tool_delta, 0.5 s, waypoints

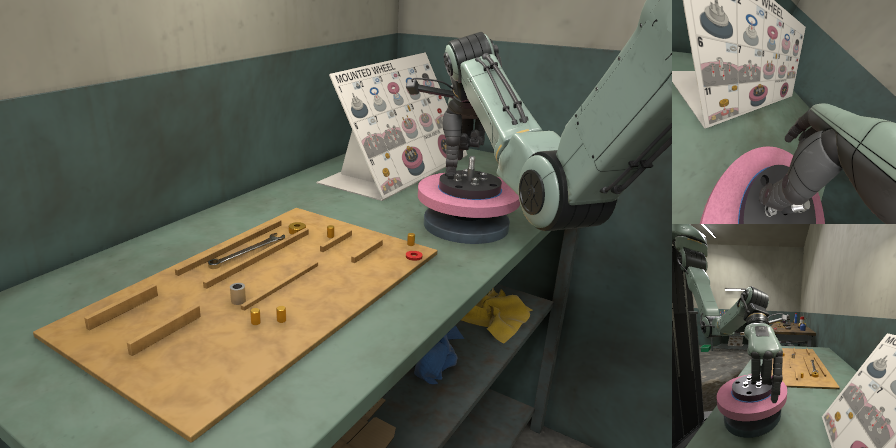R 246 374 1152, 1 100 4, 29 -4 96, 58, tips 23 4 149, 20 110 150, 8 53 90, -13 49 79. Base. Camera 493, 0 41 91, 100 0 0

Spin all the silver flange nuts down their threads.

R488526501500500500499t495501500m500500500r500500500 B500500500
